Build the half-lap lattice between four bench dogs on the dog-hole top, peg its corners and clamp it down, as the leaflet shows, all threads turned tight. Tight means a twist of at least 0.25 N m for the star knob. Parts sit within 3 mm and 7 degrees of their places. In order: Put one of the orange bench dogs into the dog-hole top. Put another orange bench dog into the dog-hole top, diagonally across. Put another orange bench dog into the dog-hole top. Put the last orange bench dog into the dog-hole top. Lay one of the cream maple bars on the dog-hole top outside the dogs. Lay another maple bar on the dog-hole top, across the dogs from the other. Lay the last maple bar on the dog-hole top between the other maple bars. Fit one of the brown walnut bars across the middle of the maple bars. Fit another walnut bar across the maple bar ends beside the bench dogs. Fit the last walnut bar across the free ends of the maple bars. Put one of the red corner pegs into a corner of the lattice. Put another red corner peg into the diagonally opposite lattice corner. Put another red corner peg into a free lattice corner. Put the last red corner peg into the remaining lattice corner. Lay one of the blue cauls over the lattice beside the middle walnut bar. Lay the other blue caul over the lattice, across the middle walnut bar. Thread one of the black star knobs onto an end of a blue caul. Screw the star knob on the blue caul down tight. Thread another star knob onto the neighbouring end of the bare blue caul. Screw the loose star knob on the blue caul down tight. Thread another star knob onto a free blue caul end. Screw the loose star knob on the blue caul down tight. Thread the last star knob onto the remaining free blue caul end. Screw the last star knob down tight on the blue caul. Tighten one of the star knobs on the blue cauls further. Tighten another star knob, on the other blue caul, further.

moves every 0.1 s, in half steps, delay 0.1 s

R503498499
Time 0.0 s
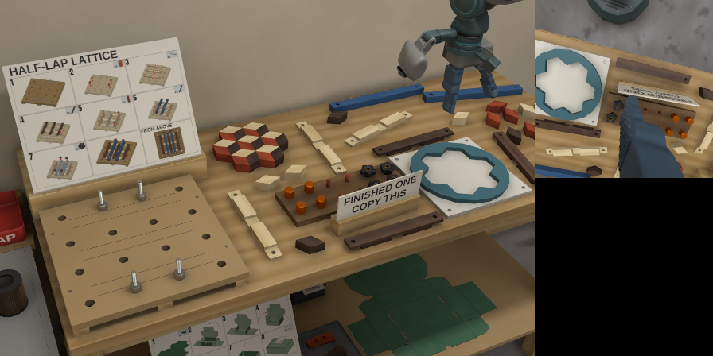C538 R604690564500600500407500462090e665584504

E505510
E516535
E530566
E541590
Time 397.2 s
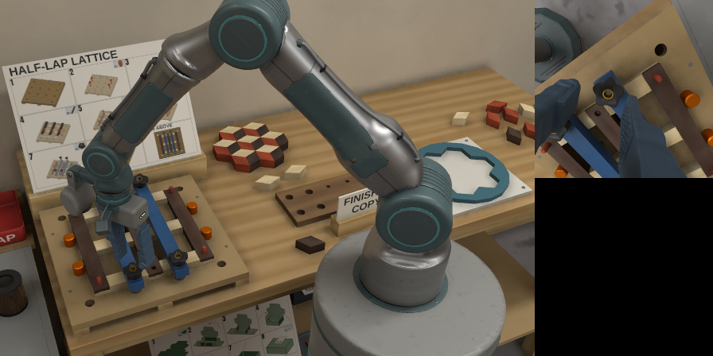C538 R433737495499600500410499543048e499604482

R502376510
R503386516
R503404525
R502436537
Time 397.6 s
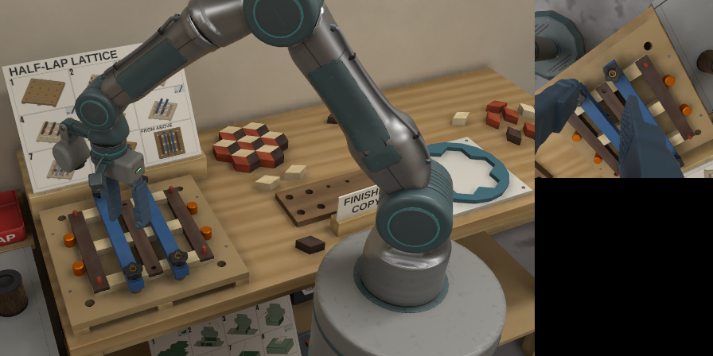C538 R433711497499600500410499543048e512594481

R502470550
R503496549501500497500
R505510533
R503510516
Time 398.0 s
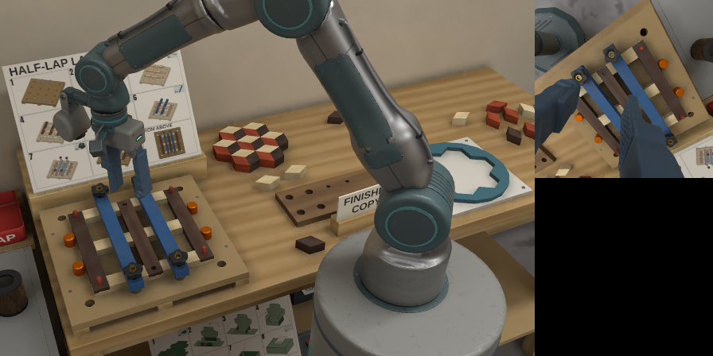C538 R433703507500600500410500543048e514593484

R504504505
hold
hold
hold
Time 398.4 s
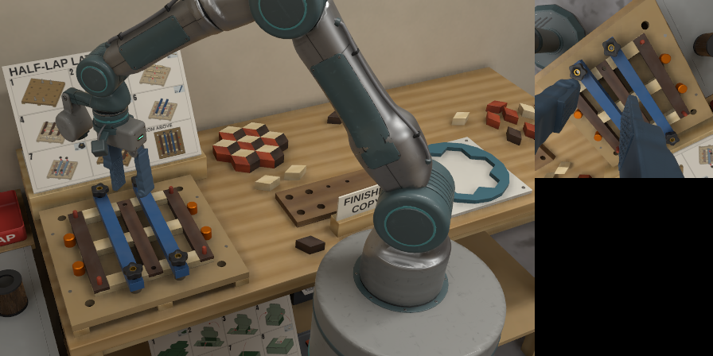C538 R434705509500600500410500543048e513594485

hold
hold
hold
hold
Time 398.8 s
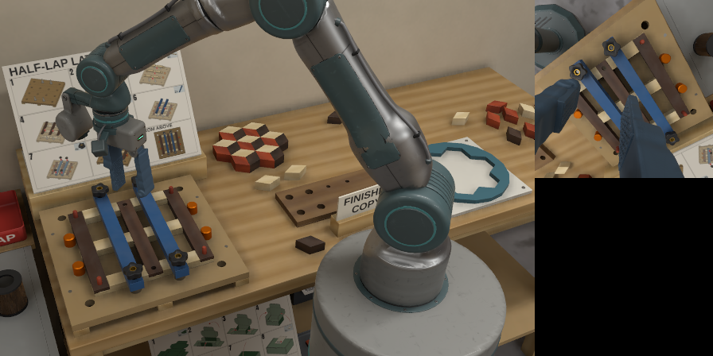C538 R434705509500600500410500543048e513594485

hold
hold
hold
hold
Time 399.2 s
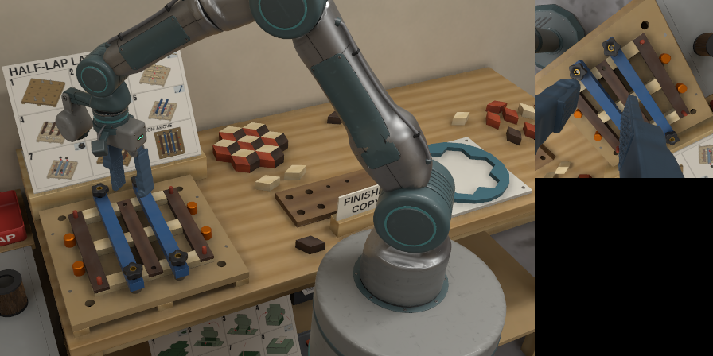C538 R434705509500600500410500543048e513594485

done
